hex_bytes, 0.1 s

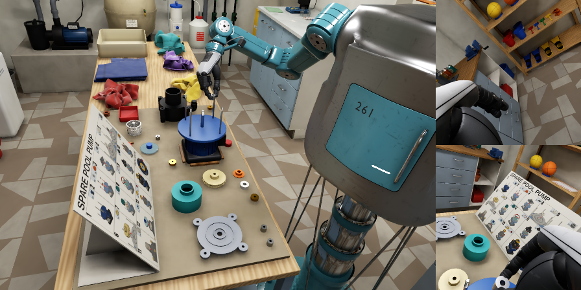R 16 465 919, 25 94 -24, -69 0 -72, 4, tips 15 34 124, 16 60 125, 7 45 63. L 367 360 71, 0 100 0, 80 0 60, 96, tips 15 12 123, 21 -106 124, 4 -106 125. Base. Camera 735, 4 59 81, 100 -7 0

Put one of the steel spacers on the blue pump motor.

76473E7C67F67F5823FFF800800800800800800800800800800800800800800800000800800800800800800800800800800800800
